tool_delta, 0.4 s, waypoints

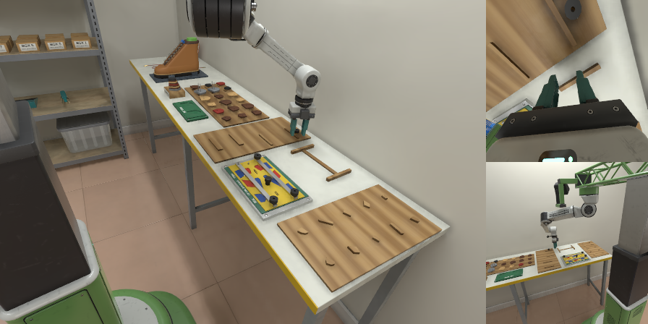R 252 530 1001, 0 100 0, 100 0 9, 36. Base. Camera 1450, 3 57 82, 100 -5 0

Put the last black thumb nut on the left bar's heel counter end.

R599527508500500487500 B500500500
